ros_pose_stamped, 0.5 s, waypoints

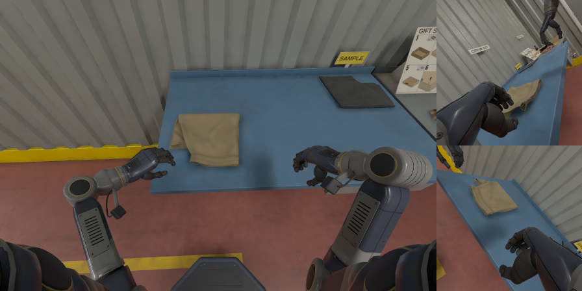R 374 -254 953, 0 0 -100, 91 41 0, 34, tips 15 22 124, 21 71 125, 4 71 125, -12 72 121, -27 74 109. L 427 169 903, 38 -46 -80, -54 60 -60, 26, tips 15 -26 124, 21 -68 125, 4 -68 125, -13 -68 122, -28 -70 109. Base. Head 0 53. Camera 107 0 1447, 61 0 -80, 0 -100 0
right_pose: {position: {x: 0.3737, y: -0.2539, z: 0.9529}, orientation: {x: -0.542, y: -0.840, z: 0.001, w: 0.000}}
right_gripper: {position: 0.0345}
right_thumb: {thumb_x: 0.0150, thumb_y: 0.0219, thumb_z: 0.1245}
right_index: {index_x: 0.0210, index_y: 0.0714, index_z: 0.1252}
right_middle: {middle_x: 0.0044, middle_y: 0.0714, middle_z: 0.1252}
right_ring: {ring_x: -0.0123, ring_y: 0.0722, ring_z: 0.1214}
right_little: {little_x: -0.0275, little_y: 0.0739, little_z: 0.1089}
left_pose: {position: {x: 0.4272, y: 0.1690, z: 0.9025}, orientation: {x: -0.336, y: 0.887, z: -0.298, w: 0.103}}
left_gripper: {position: 0.0265}
left_thumb: {thumb_x: 0.0152, thumb_y: -0.0262, thumb_z: 0.1241}
left_index: {index_x: 0.0209, index_y: -0.0676, index_z: 0.1253}
left_middle: {middle_x: 0.0037, middle_y: -0.0677, middle_z: 0.1249}
left_ring: {ring_x: -0.0125, ring_y: -0.0681, ring_z: 0.1218}
left_little: {little_x: -0.0277, little_y: -0.0699, little_z: 0.1088}
base: {forward: 0.0000, left: 0.0000, turn_left: 0.000}
head: {pan: 0.001, tilt: 0.918}

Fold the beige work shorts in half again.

right_pose: {position: {x: 0.3738, y: -0.2537, z: 0.9530}, orientation: {x: -0.542, y: -0.840, z: 0.001, w: 0.000}}
right_gripper: {position: 0.0342}
right_thumb: {thumb_x: 0.0149, thumb_y: 0.0216, thumb_z: 0.1243}
right_index: {index_x: 0.0211, index_y: 0.0719, index_z: 0.1253}
right_ring: {ring_x: -0.0123, ring_y: 0.0721, ring_z: 0.1214}
right_little: {little_x: -0.0273, little_y: 0.0736, little_z: 0.1088}
left_pose: {position: {x: 0.3643, y: 0.2374, z: 0.9631}, orientation: {x: -0.397, y: 0.911, z: -0.108, w: 0.034}}
left_gripper: {position: 0.0264}
left_thumb: {thumb_x: 0.0152, thumb_y: -0.0256, thumb_z: 0.1243}
left_index: {index_x: 0.0209, index_y: -0.0675, index_z: 0.1253}
left_ring: {ring_x: -0.0125, ring_y: -0.0681, ring_z: 0.1217}
left_little: {little_x: -0.0276, little_y: -0.0700, little_z: 0.1088}
base: {forward: -0.0001, left: 0.0000, turn_left: 0.000}
head: {pan: 0.002, tilt: 0.917}
